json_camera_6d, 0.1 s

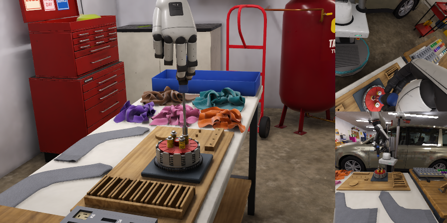R 42 -116 1021, 1 80 60, 11 60 -79, 28, tips 21 41 177, 34 91 179, 8 89 178, -14 57 94, -30 55 84. Base. Camera 506, -4 -95 -30
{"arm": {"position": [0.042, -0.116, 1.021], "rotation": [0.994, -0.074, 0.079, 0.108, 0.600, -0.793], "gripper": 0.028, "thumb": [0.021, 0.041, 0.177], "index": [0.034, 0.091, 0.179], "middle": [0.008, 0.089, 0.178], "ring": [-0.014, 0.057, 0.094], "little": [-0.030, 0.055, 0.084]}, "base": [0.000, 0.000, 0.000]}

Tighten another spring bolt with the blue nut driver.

{"arm": {"position": [0.042, -0.116, 1.021], "rotation": [0.988, -0.005, -0.155, -0.119, 0.609, -0.784], "gripper": 0.014, "thumb": [0.022, 0.044, 0.176], "index": [0.033, 0.089, 0.178], "middle": [0.008, 0.086, 0.177], "ring": [-0.014, 0.057, 0.093], "little": [-0.030, 0.055, 0.084]}, "base": [0.000, 0.000, 0.000]}
